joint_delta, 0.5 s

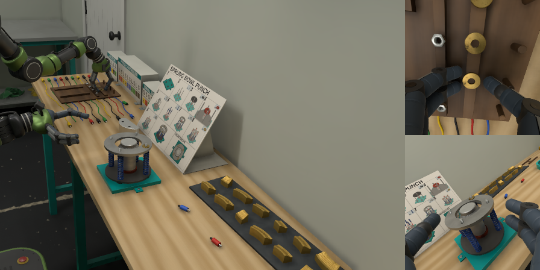R joints -59 -51 134 -106 -55 -148, 343 -223 187, 85 -53 -7, -52 -79 -33, 86, tips 0 -52 146, 12 51 146, -12 51 147. L joints 31 29 73 19 -68 151, 630 508 25, -1 0 -100, 100 5 -1, 28, tips 0 23 145, 12 -22 147, -12 -22 147. Torso joints 638. Base. Camera 64 -1441 783, 46 77 -44, 87 -48 9

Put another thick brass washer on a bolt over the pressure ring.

R501501500500501500501t500500500i500500500m500500499 L500499498501502499490t500495500i500506500m500507500 B500500500
